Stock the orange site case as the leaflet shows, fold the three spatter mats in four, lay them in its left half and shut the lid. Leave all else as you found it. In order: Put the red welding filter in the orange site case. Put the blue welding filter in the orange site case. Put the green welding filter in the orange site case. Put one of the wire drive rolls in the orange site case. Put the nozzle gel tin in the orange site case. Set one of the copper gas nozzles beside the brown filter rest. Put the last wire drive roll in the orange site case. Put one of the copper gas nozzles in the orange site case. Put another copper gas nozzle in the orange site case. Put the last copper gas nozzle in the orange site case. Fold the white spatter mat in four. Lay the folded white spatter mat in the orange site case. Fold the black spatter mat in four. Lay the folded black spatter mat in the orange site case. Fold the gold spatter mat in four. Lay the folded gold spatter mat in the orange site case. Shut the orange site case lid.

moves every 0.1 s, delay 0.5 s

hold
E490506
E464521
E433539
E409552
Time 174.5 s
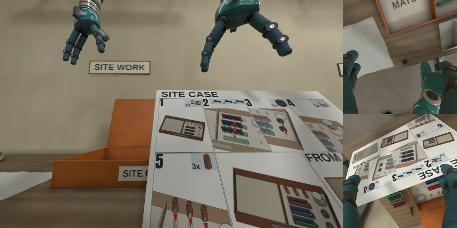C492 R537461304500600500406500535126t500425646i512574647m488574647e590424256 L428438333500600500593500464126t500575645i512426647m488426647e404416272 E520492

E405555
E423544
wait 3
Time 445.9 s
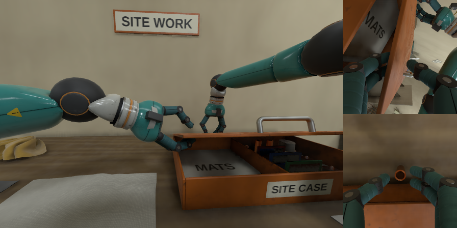C508 R550542383498598519600501507032t500475646i512524647m488524647e576477303 L511522320582536545515412544021t500520645i512482647m488481647e398509256 E488508

R500504500e498499500
R500505500e498499500
R499504500
R500505499
R501505500 Li500501500
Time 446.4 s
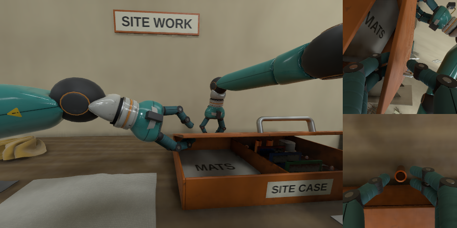C508 R550545383498598519600501507032t500475646i512524647m488524647e576479303 L511522320582536545515412544021t500520645i512482647m488481647e398509256 E488508

R501505500
R500504500
R500504500
hold
R500502499
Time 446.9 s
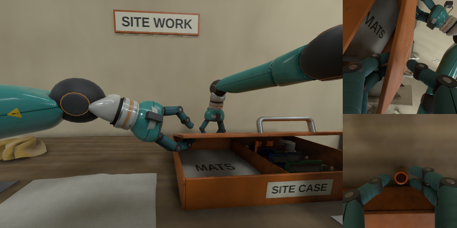C508 R550548383498598519600501507032t500475646i512524647m488524647e576479303 L511522320582536545515412544021t500520645i512482646m488482647e398509256 E488508

hold
R500501500
Lm500508496
hold
hold
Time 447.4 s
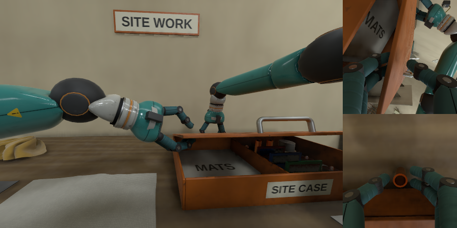C508 R550550383498598519600500507032t500475646i512524647m488524647e575481303 L511522320582536545515412544021t500520645i512481647m488482647e398509256 E488508

hold
hold
R499499499 Lm500509497
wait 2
Lm500509498
hold
Rt500503500i500497500m500497500
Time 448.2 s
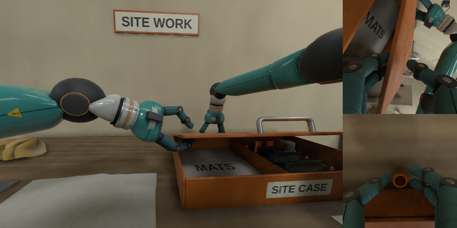C508 R550550383498598519600501507032t500475646i512524647m488524647e575481302 L511522320582536545515412544021t500520645i512481647m488481646e398509256 E488508

Rt500504499i500497499m500497499
Rt500502500i500498500m500497500
Rm500499500
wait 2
Rt500504500i500495500m500496500
Rt500505500i500494500
Rt500505500i500494500m500495500
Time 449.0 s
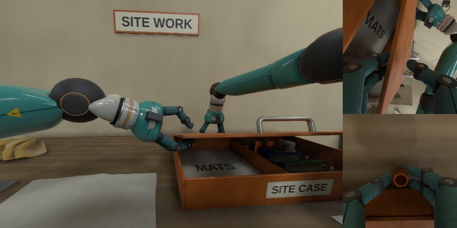C508 R550550383498598519600501507027t500477646i512521647m488521646e575481302 L511522320582536545515412544021t500520645i512481647m488481647e398509256 E488508

Rt500505500i500494500m500495500
Rt500505500i500494500m500495500
Rt500501500i500499500m500495500 Lm500509497
Rm500495500
Rm500498500
Rt500506498i500494498m500499499 Li500502500
Rt500508498i500493498m500498499
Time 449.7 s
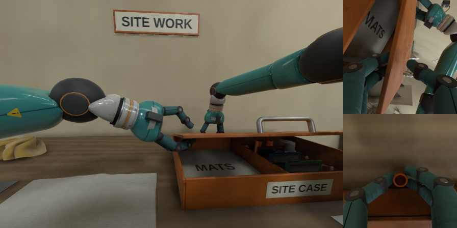C508 R550550383498598519600501507015t500483646i512515647m488516646e575481302 L511522320582536545515412544021t500520645i512481647m488481647e398509256 E488508

Rt500507498
Rm500497499 Lm500509496
hold
hold
R501491501
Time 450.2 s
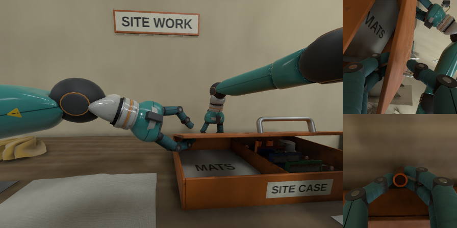C508 R550550383498598519600500507013t500484646i512515647m488513647e575481302 L511522320582536545515412544021t500520645i512481647m488481647e398509256 E488508

R501480501 Li500501499
R500467500i500493498
R500460499t500506498
R501456497t500507497m500496498
R503457495500500499500i500492497 Lm500509497
R505458491e513476496
R507460487e517476494
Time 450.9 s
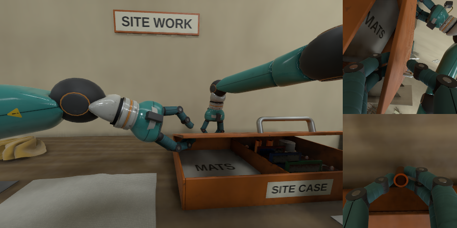C508 R550546383498598519600501507012t500485646i512515647m488513647e576479302 L511522320582536545515412544021t500520645i512482647m488481646e398509256 E488508

R509460485e519478492
R509461483e519479491
R509461482
R510462481
R511463479499500500500
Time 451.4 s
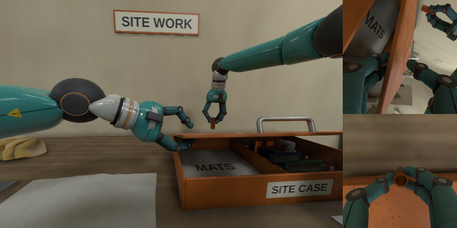C508 R551524381499598519600500507011t500485646i512514647m488512646e581467301 L511522320582536545515412544021t500520645i512481646m488481646e398509256 E488508

R512465477 Li500501500
R513467474 Lm500509498
R514469472
R514470471
R514471471
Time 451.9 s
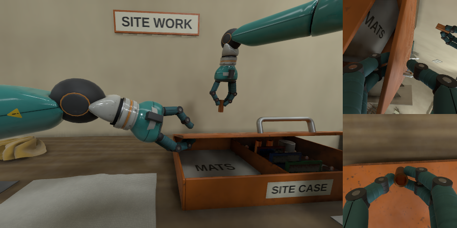C508 R556503372499598520600500506011t500485646i512514647m488512646e592457296 L511522320582536545515412544021t500520645i512481646m488481646e398509256 E488508

R515472470
R515474469
R516478468e519490478 Lm500509497
R517482466e521492476
R518487463e523494472
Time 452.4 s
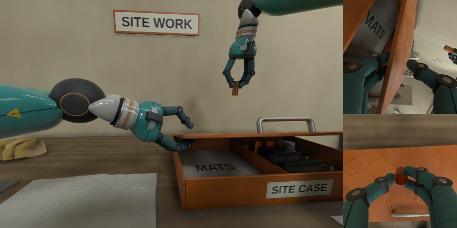C508 R563485358499598520600500506011t500485646i512514647m488512646e603449288 L511522320582536545515412544021t500520645i512481647m488481647e398509256 E488508

R518490463e522498473
R517493466e519500475 Lm500508496
R514495471e515499478
R510495478
R507496485
